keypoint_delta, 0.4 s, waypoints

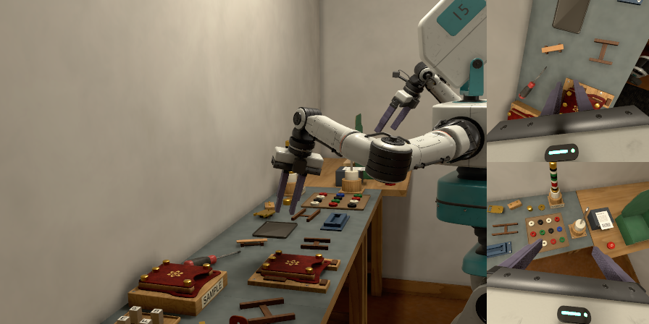R 553 207 1988, -43 82 38, 66 0 75, 128. L 102 355 1369, -24 96 17, 97 22 11, 30. Base. Camera 1338, -1 16 99, 100 4 0

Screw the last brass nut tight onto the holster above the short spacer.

R500500500 L545503552455478551474486501
